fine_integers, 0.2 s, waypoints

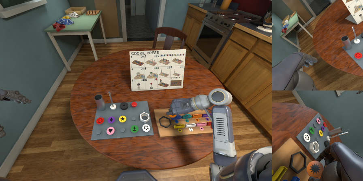R 412 -237 867, 35 3 -93, -2 100 2, 26, tips 15 18 124, 15 75 125, 6 45 64, -10 42 57, -22 41 52. L 322 369 1082, 0 0 -100, -100 0 0, 96, tips 15 12 123, 21 -106 124, 4 -106 125, -13 -107 122, -28 -104 102. Base. Camera 111 -6 1391, 68 -6 -73, -8 -100 0
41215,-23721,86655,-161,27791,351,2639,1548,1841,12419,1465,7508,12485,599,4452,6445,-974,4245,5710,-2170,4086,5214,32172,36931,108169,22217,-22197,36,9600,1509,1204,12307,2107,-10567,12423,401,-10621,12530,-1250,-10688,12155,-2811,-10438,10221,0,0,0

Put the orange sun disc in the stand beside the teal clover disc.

41601,-29613,86260,-202,25881,223,1153,1598,2487,12331,1602,6869,12410,597,4470,6512,-982,4266,5698,-2143,4087,5210,32201,36918,108181,22199,-22205,-6,9600,1509,1204,12307,2107,-10567,12423,401,-10621,12530,-1250,-10688,12155,-2811,-10438,10221,-28,16,2
